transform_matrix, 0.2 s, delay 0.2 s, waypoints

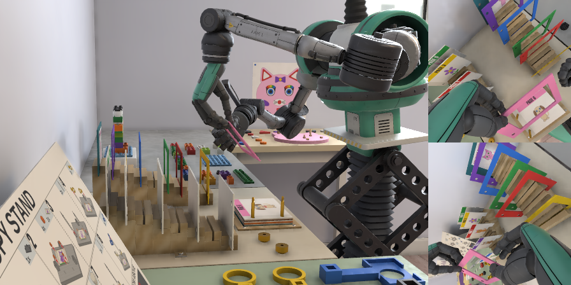R 413 74 199, 10 99 10, 76 -1 -65, 15, tips 15 32 125, 20 62 126, 5 61 126, -13 62 122, -27 64 109. L 447 226 242, -57 -2 -82, -82 9 57, 0, tips 15 -41 125, 21 -55 126, 4 -53 125, -13 -52 121, -27 -50 110. Base. Camera 664 1334 391, -17 -97 -17, -99 17 1
right matrix: 0.645 0.758 0.095 0.413 -0.134 -0.010 0.991 0.074 0.752 -0.652 0.095 0.199; gripper: 0.015; thumb: 0.015 0.032 0.125; index: 0.020 0.062 0.126; middle: 0.005 0.061 0.126; ring: -0.013 0.062 0.122; little: -0.027 0.064 0.109
left matrix: -0.063 -0.817 -0.573 0.447 -0.995 0.094 -0.023 0.226 0.073 0.569 -0.819 0.242; gripper: 0.000; thumb: 0.015 -0.041 0.125; index: 0.021 -0.055 0.126; middle: 0.004 -0.053 0.125; ring: -0.013 -0.052 0.121; little: -0.027 -0.050 0.110
base: 0.000 0.000 0.000

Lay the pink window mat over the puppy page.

right matrix: 0.641 0.761 0.095 0.413 -0.140 -0.005 0.990 0.075 0.754 -0.648 0.103 0.201
left matrix: -0.065 -0.821 -0.567 0.447 -0.995 0.095 -0.023 0.227 0.073 0.563 -0.823 0.242; thumb: 0.015 -0.055 0.119; index: 0.020 -0.047 0.122; middle: 0.004 -0.048 0.123
base: 0.001 0.000 -0.001
